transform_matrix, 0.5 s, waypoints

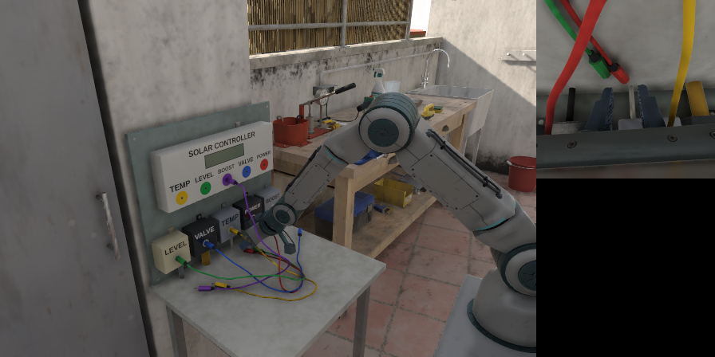R 725 70 38, 69 -3 -72, 2 100 -1, 28. Base. Camera 97 787 637, 56 -74 -38, -80 -59 -3
matrix: -0.725 0.024 0.688 0.725 0.008 1.000 -0.026 0.070 -0.689 -0.014 -0.725 0.038; gripper: 0.028
base: 0.000 0.000 0.000

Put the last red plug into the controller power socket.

matrix: -0.724 0.024 0.689 0.730 0.008 1.000 -0.026 0.070 -0.690 -0.013 -0.724 0.018
